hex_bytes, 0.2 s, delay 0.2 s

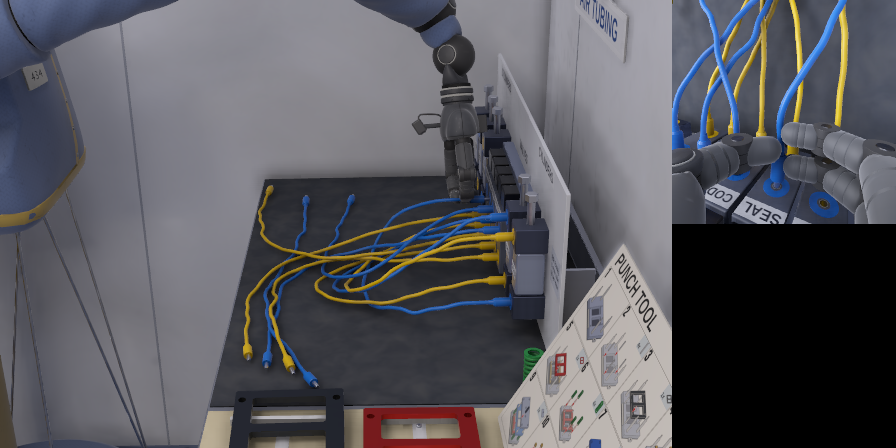R 213 716 1726, 5 93 -36, 1 36 93, 0, tips 0 -14 160, 15 7 161, -15 11 160. Base. Camera 821, -1 40 92, 100 3 0

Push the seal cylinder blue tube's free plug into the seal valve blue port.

7C37FA804800800800FFD8008107F78007F37F98007F37F9800800800
